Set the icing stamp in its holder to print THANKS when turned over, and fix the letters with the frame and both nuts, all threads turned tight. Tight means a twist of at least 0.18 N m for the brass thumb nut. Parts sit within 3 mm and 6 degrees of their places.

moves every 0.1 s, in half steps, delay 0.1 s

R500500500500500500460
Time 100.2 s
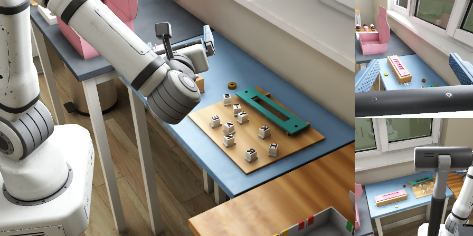C536 R492624496502506600597476499110e423568474

R503506506496500497460
R508518513491500489460
R516540530479500476460
R526564547465500464460
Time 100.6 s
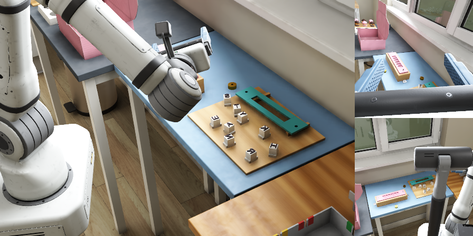C536 R493626498503510599596472500090e423568475

R532580561454498453460
R536588566447494448460
R538592568445490448463
R540592568443486448500
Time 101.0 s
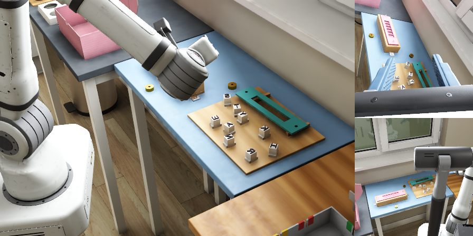C536 R499643510508539592582445516054e422567479

R540590566444482450500
R538590564442480453500
R538590564442478457500
R540588564441476459500
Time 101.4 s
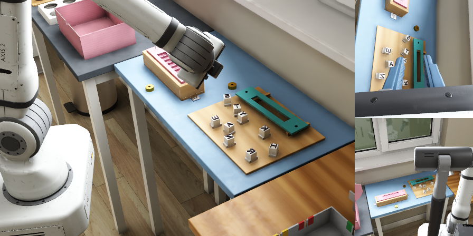C536 R507661524515567572556434550030e422567484

R542588563439472461500
R540586562437470463500
R537582560440468469500
R535576556445470474500
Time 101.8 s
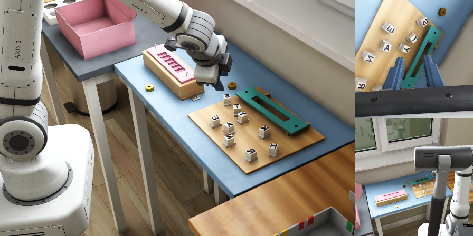C536 R514679536524587543527451583030e429569492

R535570554447470478500
R532566550449472482500
R530560549452472484500
R525548537460478489500
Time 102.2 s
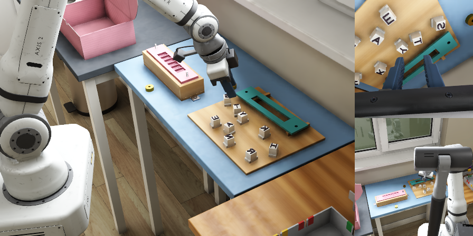C536 R521693547530594516503483598030e441574504

R519532526471484491500
R509516511485492496500
hold
R500500498
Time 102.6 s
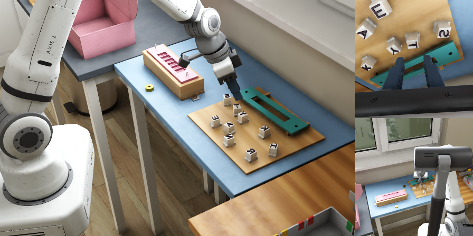C536 R524699552534594503493500600030e447580514

hold
hold
R498506500500500500495
R496516500
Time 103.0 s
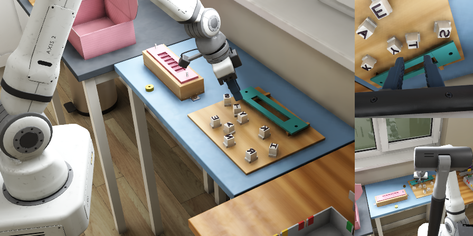C536 R524699551534594503493500600030e447580514

R490528499498496500500
R486534500
R492540499
R506542501
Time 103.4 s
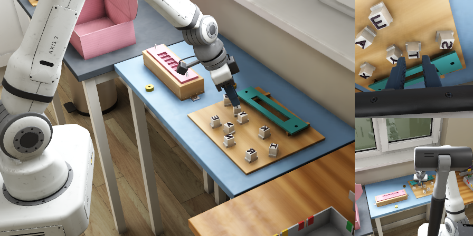C536 R522705551534594503491501600025e449581515

R512536501
R510522501
R504510500
hold
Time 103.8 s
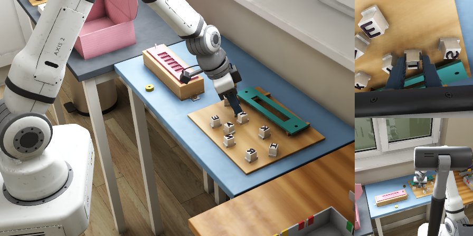C536 R524711552534594502491501600025e453585517

hold
R498498500
hold
hold
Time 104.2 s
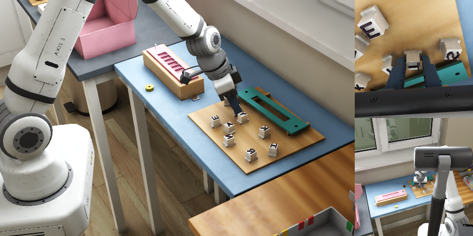C536 R523711552534594503491501600025e453585518

R500500500500498500489
hold
hold
hold
hold
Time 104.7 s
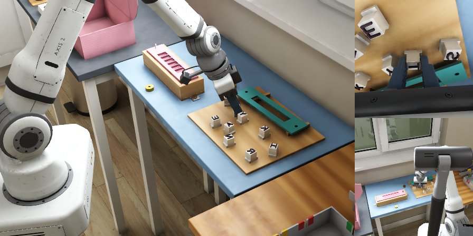C536 R523711552534594503490501600020e453585518

hold
R500500500500500500494
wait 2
R500484500500502500500
R497466504502504500500
R481442522502518500500
R463430543502532500500
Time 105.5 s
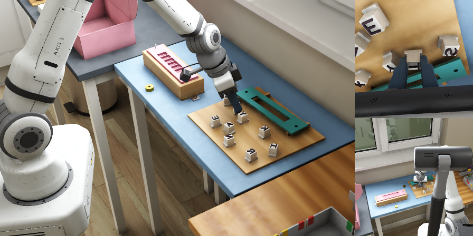C536 R523708552534594503492500600019e452584517

R446434567504548500500
R433450579508558499500
R426468586508564499500
R424478588506568499500
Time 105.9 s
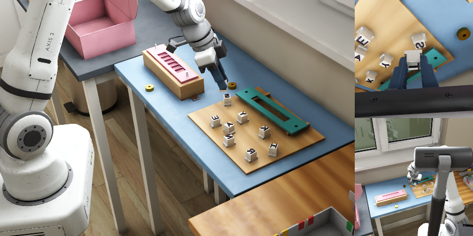C536 R513696563534594495521497598019e442579520

R422484588502570500500
R422490588498570502500
R422492584497568504500
R427494579495564505500
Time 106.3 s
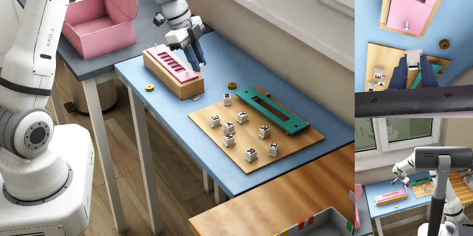C536 R498692581529594481564496577019e437583531

R443496561497550504500
R463498541500532502500
R484498518502516502500
R495498505
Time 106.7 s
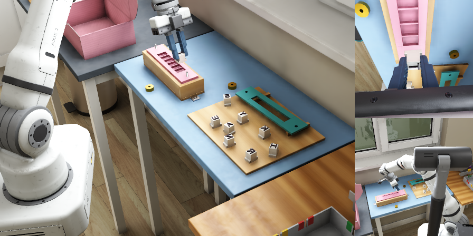C536 R486692593518594470587500550019e436589542

hold
hold
hold
R500514496
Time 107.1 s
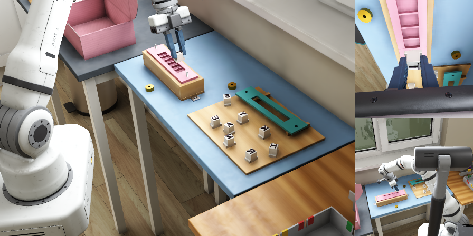C536 R485691594516594470588500548019e436589542

R499528494
R499532494
R500526496
R498520498
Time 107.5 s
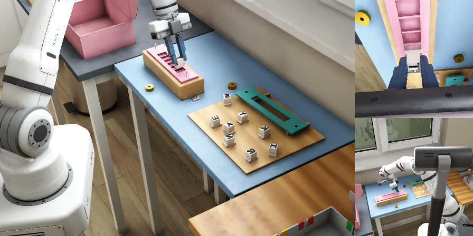C536 R485696593516594470588500548019e436590543

R500516500
R500512502
R500510500
R500510500
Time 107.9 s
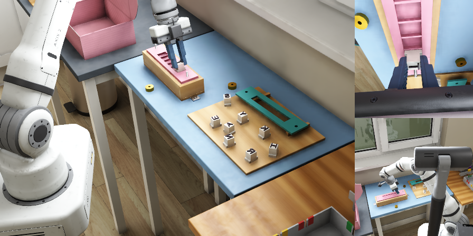C536 R485699593516594470588500548019e437591544

R500510500
R500508500
hold
hold
R500502500500500500511
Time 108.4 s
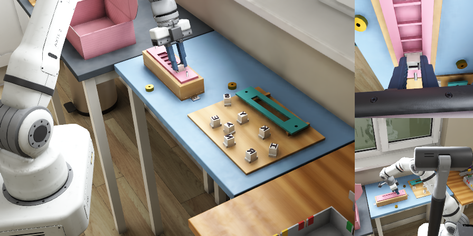C536 R485701593516594470588500548019e438592545

hold
hold
hold
hold
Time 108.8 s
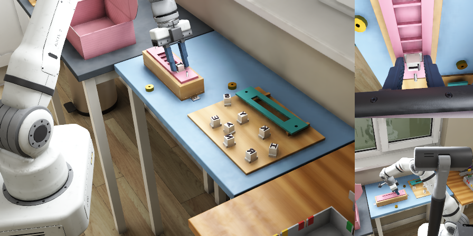C536 R485701593516594470588500548030e438592545

hold
R500484498
R505470491500498500500
R520460467500492500500
R539462439500486498500
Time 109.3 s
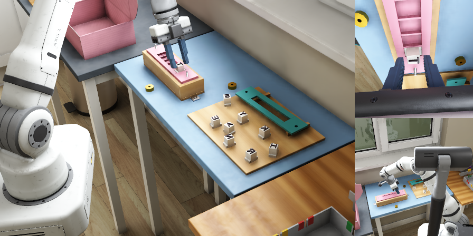C536 R485697592517594470587500549030e437591544

R554472417502482496500
R561484406503480496500
R565494404505478495500
R565498404505478493500
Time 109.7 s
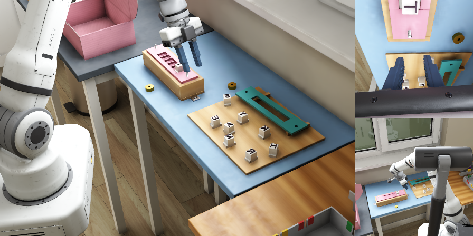C536 R496693576522594475580497559030e438584533

R563498402505478493500
R563500402503478496500
R565500402502480498500
R563500402500480500500
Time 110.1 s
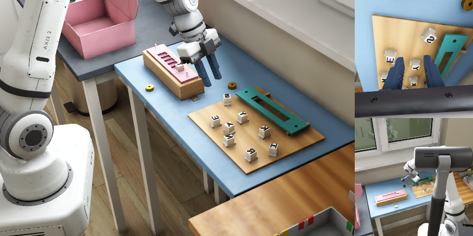C536 R510693556529594482570492571030e439578520

R561498402496480500500
R560498400494480501500
R562498400492482503500
R562500400493482505500
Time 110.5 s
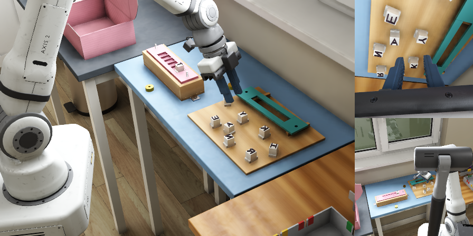C536 R522693537531594485559494580030e443577511

R560504400492482503500
R559512402492482503500
R554528411494482503500
R545546426496484500500
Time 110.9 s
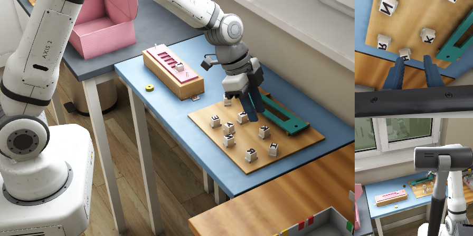C536 R535694517530594484549499587030e449578503

R529548454
R512540480498496500500
R504522498
hold
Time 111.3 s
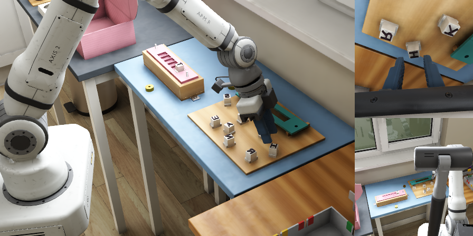C536 R540703509530594485543500590030e457583500

hold
R498498500
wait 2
R502508498500496500500
R506516497500492500500
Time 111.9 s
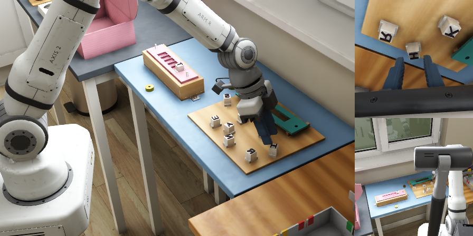C536 R540703509531594485544500590030e458583500

R509528495500490500500
R511534495500492498500
R509532495
R506524497
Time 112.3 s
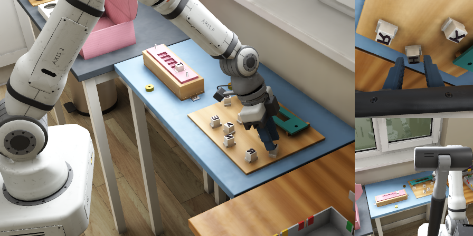C536 R542708508532594486538500592030e461585500

R504510500
hold
hold
hold
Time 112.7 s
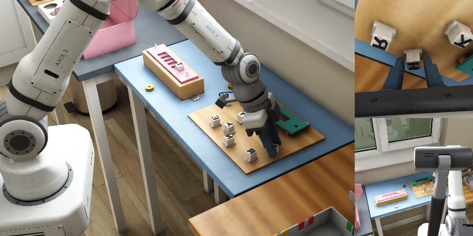C536 R543711508532594487538500592030e464587500

R500500500500500500484
hold
hold
hold
hold
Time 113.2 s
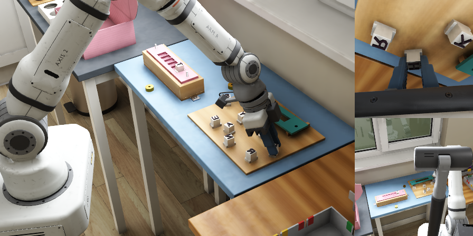C536 R543711508532594487538500592019e464587500

hold
R498500500500500500494
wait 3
R500486500
R500468502500498500500
R495440509500492500500
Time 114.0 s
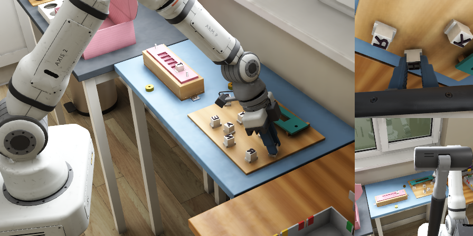C536 R543710508532594487538500593019e463587500

R485420524500482500500
R470420548500464502500
R456434572500446502500
R448460589500434500500
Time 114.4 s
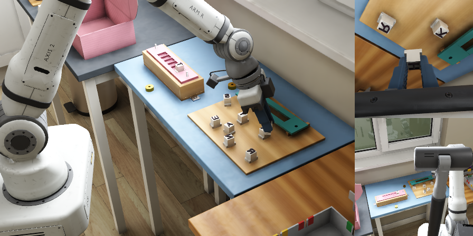C536 R538695514534594493521500598019e453580499

R444480600500428500500
R440494602500424500500
R438498604500424500500
R436502602500424502500
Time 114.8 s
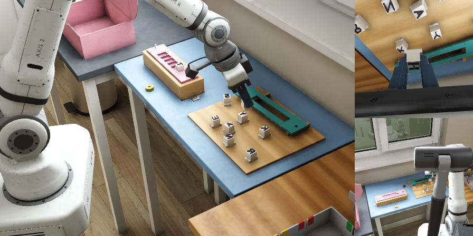C536 R527691534534594509471501596019e443575501

R434502603500424502500
R436502602500422502500
R434500603502422500500
R434500601502424502500
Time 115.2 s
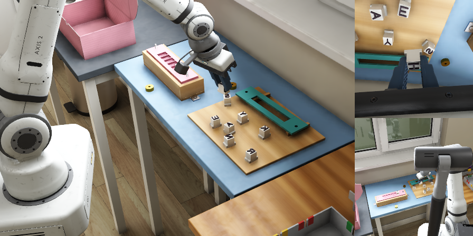C536 R514691554524594525427501568019e439574505

R434500601500424502500
R433500599500424502500
R431502599500422502500
R431502597502422502500
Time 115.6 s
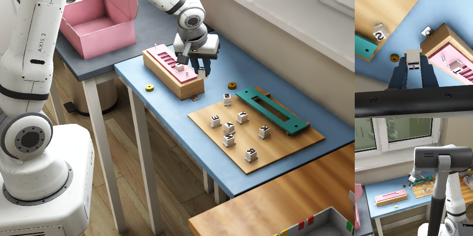C536 R500691573508594533403500522019e439575511

R433502595500424500500
R434502591500428500500
R441504582500434500500
R457506562502450502500
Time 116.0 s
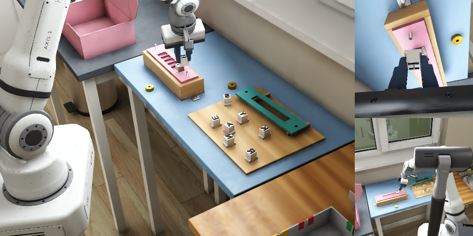C536 R486692592490594533404500471019e440579520

R473508540502468502500
R486504518500484500500
hold
R500500500500500500500
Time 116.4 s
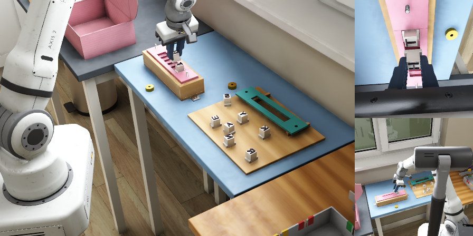C536 R481693599483594530412500452019e441582527

hold
hold
R500508502
R501514506502502500500
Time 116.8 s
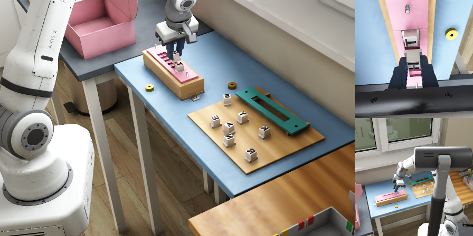C536 R481693599483594531412500452019e441582527

R501520506
R500520502
R500520500
R500516500
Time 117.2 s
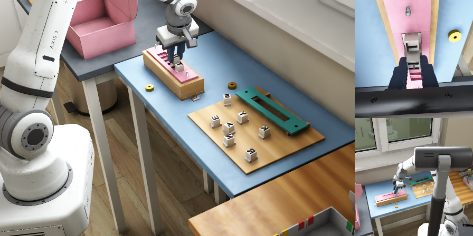C536 R481697600483593532412500453019e442583528

R500512500
R500510498
R500512500
R500512500
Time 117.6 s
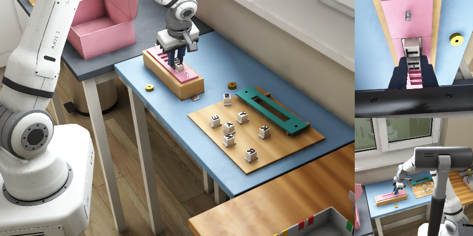C536 R481700600484593532412500453019e443584529

hold
hold
R500502500500500502511
hold
hold
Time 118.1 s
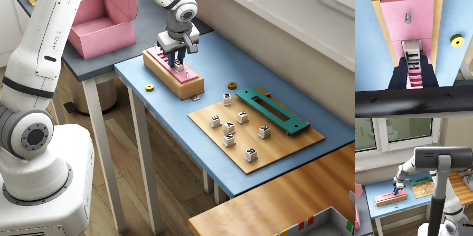C536 R481701600483593532412500453019e444585530

hold
hold
hold
R500486498
R503472492500504498500
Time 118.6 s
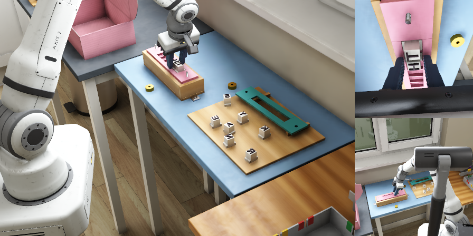C536 R481701600483593532412500453030e444585530

R514460466500520498500
R529460438498538500500
R542470414498552502500
R547484404498560500500
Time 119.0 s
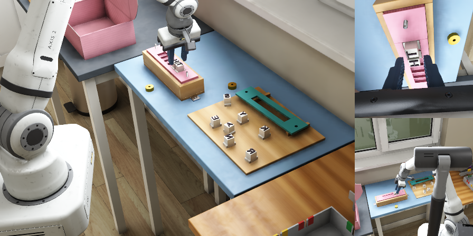C536 R484694594487593533407500464030e441581524

R548496397498564500500
R550498393498564500500
R552500393498564500500
R552500393498564500500
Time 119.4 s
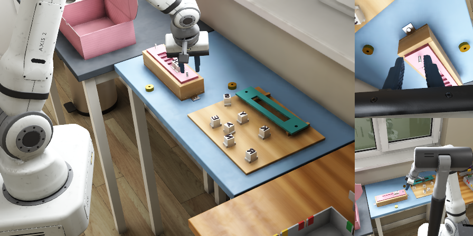C536 R494693574501594535400499507030e438575512

R550500393498564498500
R549500391498566498500
R549504391498566500500
R548514394498564500500
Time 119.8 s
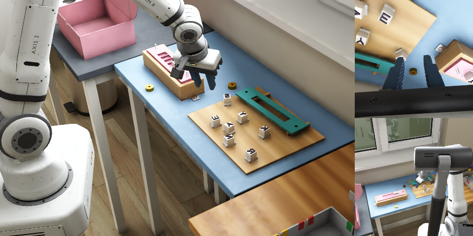C536 R504692552516594530413499550030e436572503

R545532406498556500500
R535546421498546500500
R522548451498528500500
R509540477498514500500
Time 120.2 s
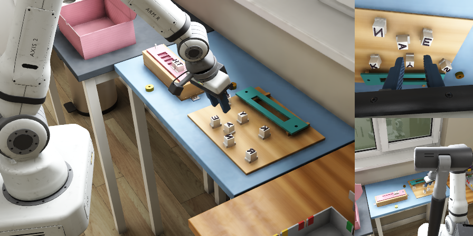C536 R513698533526594521439499579030e440573499

R501524494
hold
hold
hold
